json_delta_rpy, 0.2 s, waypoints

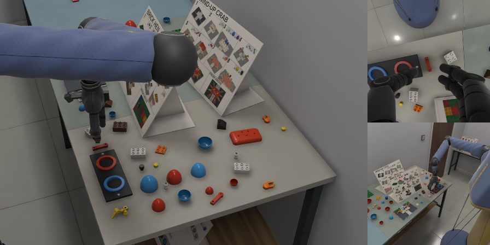R 540 -231 881, 0 0 -100, 65 76 0, 49, tips 0 -37 176, 15 35 178, -15 35 178. Base. Camera -178 -1279 1999, 55 51 -66, 69 -73 1

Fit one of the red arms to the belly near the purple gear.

{"arm": {"position": {"x": -3.3, "y": 2.1, "z": 14.7}, "rotation": {"roll": 1.2, "pitch": 0.3, "yaw": 8.5}, "grip": 0.33, "thumb": {"thumb_x": 0.0, "thumb_y": -0.6, "thumb_z": -0.1}, "index": {"index_x": 0.0, "index_y": 0.7, "index_z": -0.1}, "middle": {"middle_x": 0.0, "middle_y": 0.7, "middle_z": -0.1}}}
